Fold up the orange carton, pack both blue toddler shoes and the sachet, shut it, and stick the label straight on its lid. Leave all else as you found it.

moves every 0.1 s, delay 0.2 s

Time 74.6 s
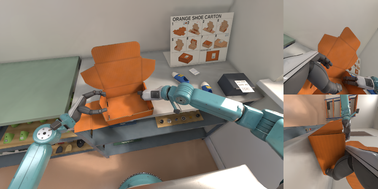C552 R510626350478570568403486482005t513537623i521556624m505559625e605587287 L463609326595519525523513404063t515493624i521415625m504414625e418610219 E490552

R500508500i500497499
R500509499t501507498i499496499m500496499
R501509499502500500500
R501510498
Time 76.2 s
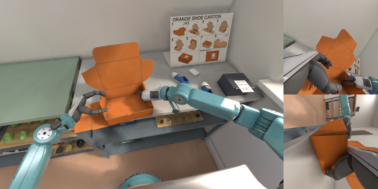C552 R509629351478572566403485483006t513536624i521556624m505558625e604587289 L463609326595519525523514404063t515493624i521415625m504414625e418610219 E490552

hold
hold
hold
hold
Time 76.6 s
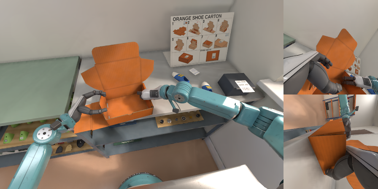C552 R509628351478573564402485484006t513537624i521556625m505559625e604586289 L463609326595519525523513404063t515493624i521415625m504414625e418610219 E490552

L485502498
L471506496
L469520496
Rt502507498 L480531498
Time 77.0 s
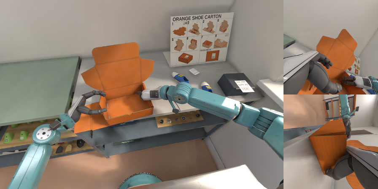C552 R509628351478573565403485484006t513537624i521556625m505559626e604586289 L461609325595519525523513404063t515493624i521415625m504414625e418610218 E490552

L500528502
L518517506
L527508508
L523503507
